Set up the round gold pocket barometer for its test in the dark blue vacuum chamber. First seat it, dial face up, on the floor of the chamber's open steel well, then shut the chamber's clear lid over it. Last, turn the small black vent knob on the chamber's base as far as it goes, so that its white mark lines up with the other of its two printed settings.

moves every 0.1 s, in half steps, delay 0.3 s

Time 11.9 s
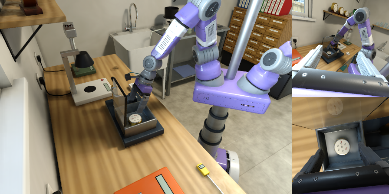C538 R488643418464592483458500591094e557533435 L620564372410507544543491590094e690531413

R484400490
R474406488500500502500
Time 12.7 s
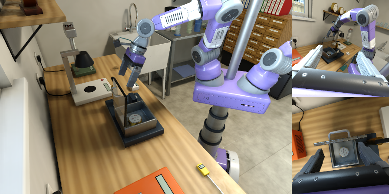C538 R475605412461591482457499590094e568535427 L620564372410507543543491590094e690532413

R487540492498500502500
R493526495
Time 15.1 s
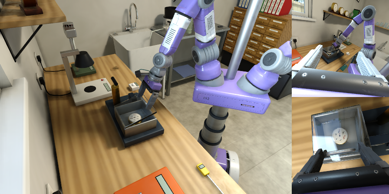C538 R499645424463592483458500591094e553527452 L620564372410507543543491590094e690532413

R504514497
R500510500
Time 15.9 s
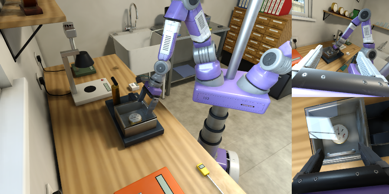C538 R500653424464592483458500591094e542531456 L620564372410507544543491590094e690532413

hold
hold
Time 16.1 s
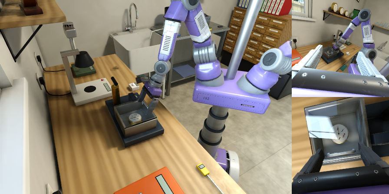C538 R500653424464592483458500591094e542531456 L620564372410507544543491590094e690532413

R505486503
R509466507
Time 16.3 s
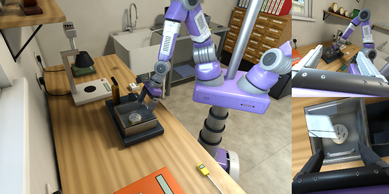C538 R500653424464592483458500591094e541531456 L620564372410507544543491590094e690532413

R513450508e536470543
R514446512498498502500
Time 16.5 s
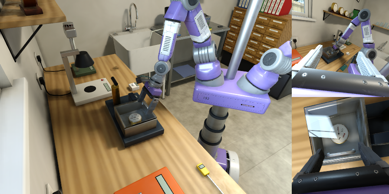C538 R500653424464592483458500591094e541531456 L620564372410507544543491590094e690532413

R512448520500498500460
R498468547502492498460
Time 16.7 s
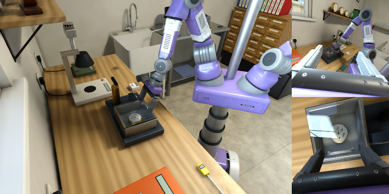C538 R501650425464592483458500591094e545529458 L620564372410507544543491590094e690532413

R484488576502484498460
R473504592502480498500
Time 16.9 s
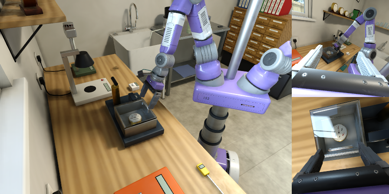C538 R503644426463591483457500590094e547526466 L620564372410507544543491590094e690531413

R471512594502480498460
R469520594502480500469e497514565
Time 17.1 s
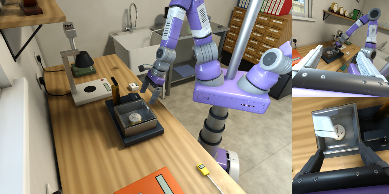C538 R503640430464592482455500589094e548525477 L620564372410507544543491590094e690531413

R469524592502478500500
R466534589502476500500
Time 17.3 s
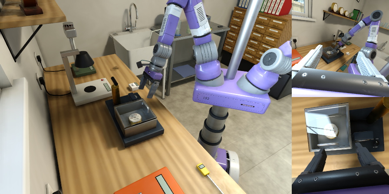C538 R500640440467592480449500586073e548526486 L620564372410507544543491590094e690532413

R464546585504478497500
R464554575504478497500
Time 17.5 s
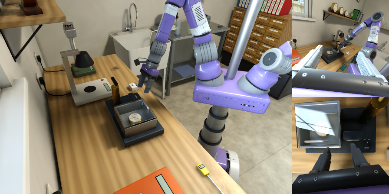C538 R497642450469592478443500582054e547527493 L620564372410507544543491590094e690531413

R467556560504480497500
R475546543502484500500
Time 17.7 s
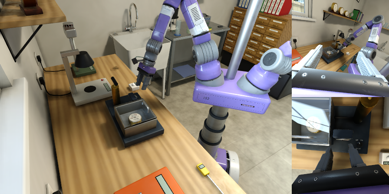C538 R494645459471592475436501577042e545532505 L620564372410507544543491590094e690532413

R482532527502490500500
R490514516502494500500
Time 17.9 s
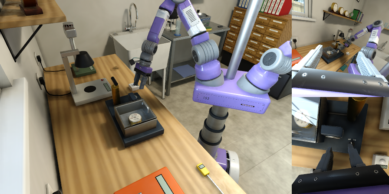C538 R490651467474593474430501572042e542542518 L620564372410507544543491590094e690532413

R497504507
hold
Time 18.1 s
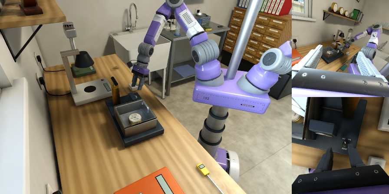C538 R488657472477593473426501567042e540550525 L620564372410507544543491590094e690532413

hold
R491516495500502502500
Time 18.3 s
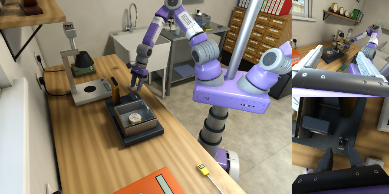C538 R487659474478594473424501565042e539553527 L620564372410507544543491590094e690531413

R484534490
R484544488
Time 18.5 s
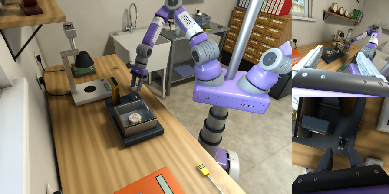C538 R486659474478594473424501565042e539553528 L620564372410507544543491590094e690531413

R488546490
R493542495
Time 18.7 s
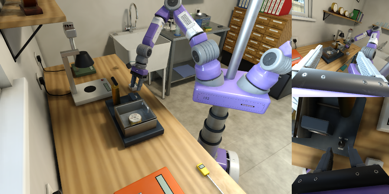C538 R486660474477594473424500565042e538553527 L620564372410507544543491590094e690531413

R498534498
R500518500
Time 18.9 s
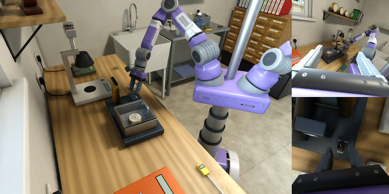C538 R484665473477594473425500566042e534556525 L620564372410507544543491590094e690531413

hold
R500500500
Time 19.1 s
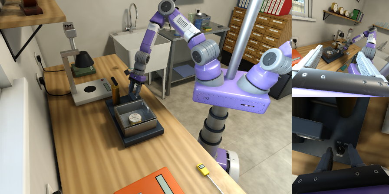C538 R483669472477594473425500566042e531559525 L620564372410507544543491590094e690531413

R500500500500500502475
hold
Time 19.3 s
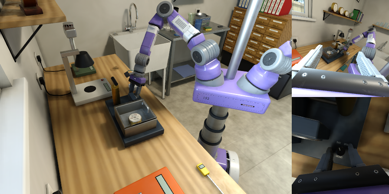C538 R483672472477593473425500566042e529561525 L620564372410507544543491590094e690531413

hold
hold
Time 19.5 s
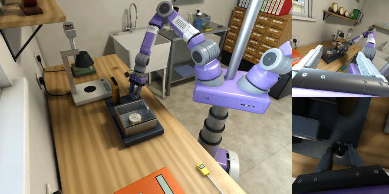C538 R483672472476593473425500566042e529561525 L620564372410507544543491590094e690531413

hold
hold
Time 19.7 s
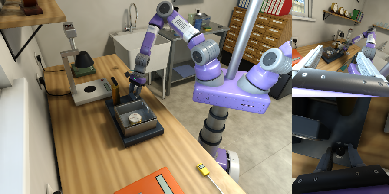C538 R483672472476593473425499566042e529560525 L620564372410507544543491590094e690531413

hold
R500500500500500498493
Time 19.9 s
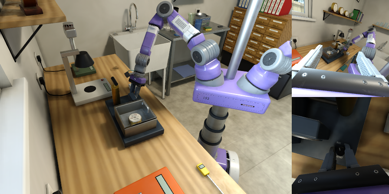C538 R483672472476593473425499566024e529560525 L620564372410507544543491590094e690531413

hold
hold
